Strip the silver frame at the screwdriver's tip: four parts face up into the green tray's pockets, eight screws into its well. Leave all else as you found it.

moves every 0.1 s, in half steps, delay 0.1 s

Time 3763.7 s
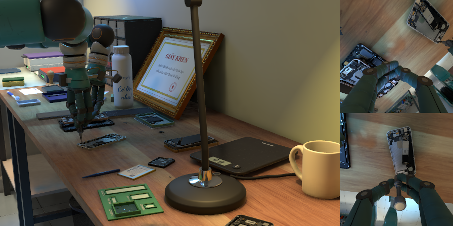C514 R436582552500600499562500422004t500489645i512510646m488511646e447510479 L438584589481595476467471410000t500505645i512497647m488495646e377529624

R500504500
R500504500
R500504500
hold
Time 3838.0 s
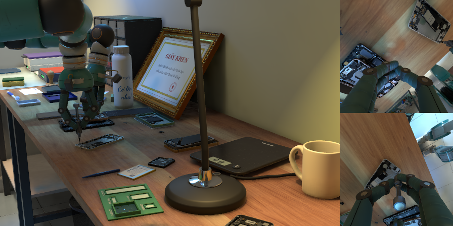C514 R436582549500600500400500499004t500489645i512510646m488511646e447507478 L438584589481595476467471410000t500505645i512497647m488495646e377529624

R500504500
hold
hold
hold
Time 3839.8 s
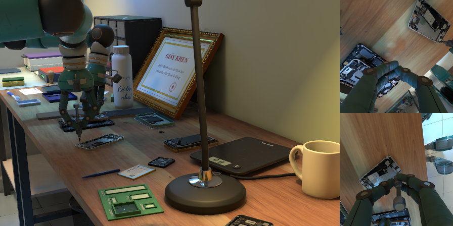C514 R436583550500600500406500465004t500489645i512510646m488511646e447507477 L438584589481595476467471410000t500505645i512497647m488495646e377529624

R498504502498402500500
R498504500500400502500
R498504500500400502500e500502500
R498504500500418500500
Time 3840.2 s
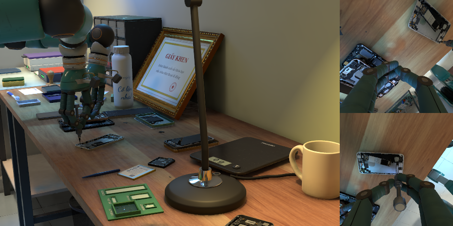C514 R436583550500600500461500408004t500489645i512510646m488511646e447508478 L438584589481595476467471410000t500505645i512497647m488495646e377529624

R498504500500456500500
hold
hold
hold
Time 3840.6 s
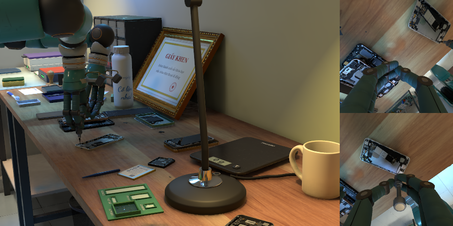C514 R436583550500600500479500402004t500489645i512510646m488511646e447508478 L438584589481595476467471410000t500505645i512497647m488495646e377529624

hold
hold
hold
R500500500
R500496500
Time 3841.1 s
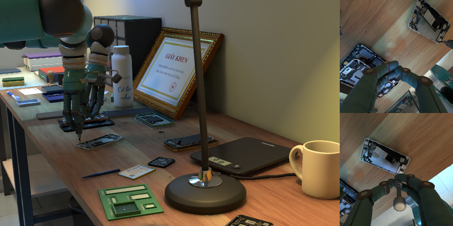C514 R436583550500600500479500402004t500489645i512510646m488511646e447508478 L438584589481595476467471410000t500505645i512497647m488495646e377529624

R500490500
R498484500500506500500
R500486500500542500500
R502494500500580500500e500492498
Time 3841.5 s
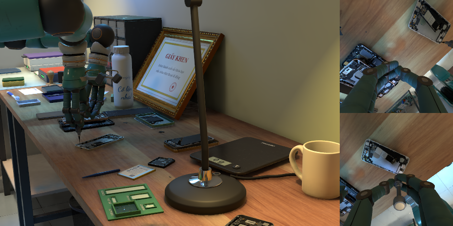C514 R436580550500600500474500403004t500489645i512510646m488511646e447507478 L438584589481595476467471410000t500505645i512497647m488495646e377529624

R502500500500598500500
R502500498500602500500
R502500498500604500500e500494498
R502500498500604500500
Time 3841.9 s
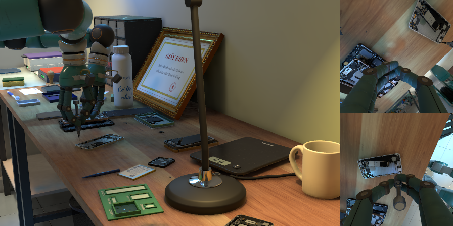C514 R436580550500600500417500444004t500489645i512510646m488511646e447506477 L438584589481595476467471410000t500505645i512497647m488495646e377529624

R502500498500604500500
R500498498500602500500e498492502
R500500498500602500500
R498500498500602500500
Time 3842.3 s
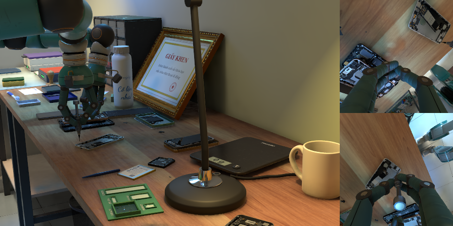C514 R436580549499600500400500508004t500489645i512510646m488511646e447505477 L438584589481595476467471410000t500505645i512497647m488495646e377529624

R497502496500602500500e500494498
R500498498500604500500
R498498498500604500500
R498500498500602500500e499496504
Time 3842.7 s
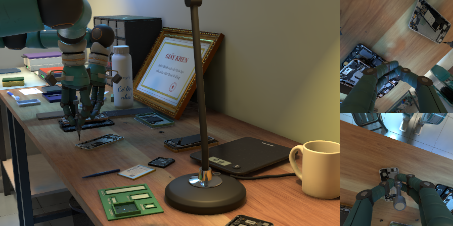C514 R436580549500600500440500580004t500489645i512510646m488511646e446503477 L438584589481595476467471410000t500505645i512497647m488495646e377529624

R498500500500602500500
R498500500500596500500
R498502500500562500500
hold
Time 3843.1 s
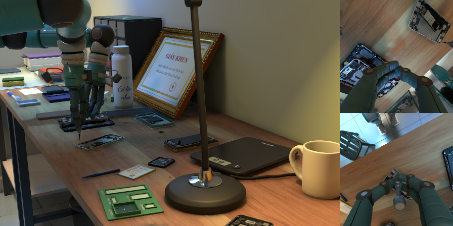C514 R436580549500600499506501600004t500489645i512510646m488511646e446503477 L438584589481595476467471410000t500505645i512497647m488495646e377529624

hold
hold
R498498500500544500500e498490502
R498498500500586500500
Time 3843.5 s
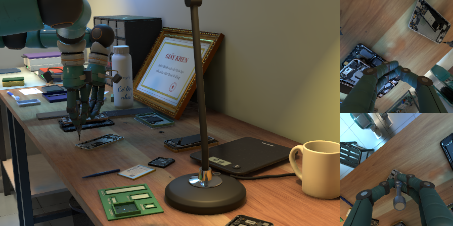C514 R435580549500600500510500599004t500489645i512510646m488511646e446503477 L438584589481595476467471410000t500505645i512497647m488495646e377529624

R498498502500604500500
R498502502500606500500e499494504
R500500502500606498500
R500500502500606498500
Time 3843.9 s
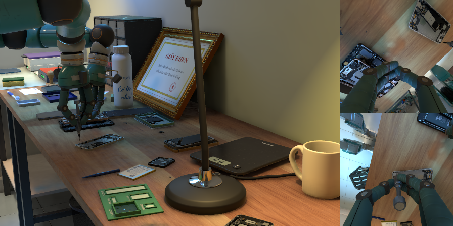C514 R435580549500600499578501562004t500489645i512510646m488511646e446501479 L438584589481595476467471410000t500505645i512497647m488495646e377529624

R500500502502606500500e498492502
R500500502502606500500
R500498502502606500500
R500500502500606500500e497488507
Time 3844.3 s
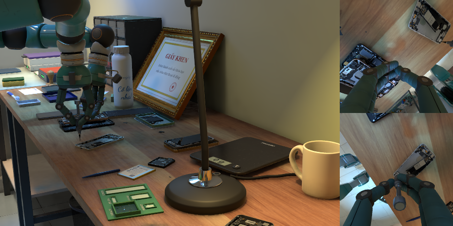C514 R435580550500600500600500499004t500489645i512510646m488511646e446500479 L438584589481595476467471410000t500505645i512497647m488495646e377529624

R502500502500606500500
R502500502500600500500
R500506500500562500500
R498510498500524500500
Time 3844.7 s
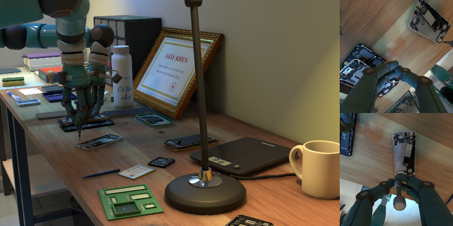C514 R435580550500600500567500426004t500489645i512510646m488511646e445498480 L438584589481595476467471410000t500505645i512497647m488495646e377529624

R498510498
R500508500
R500506500
R500506500
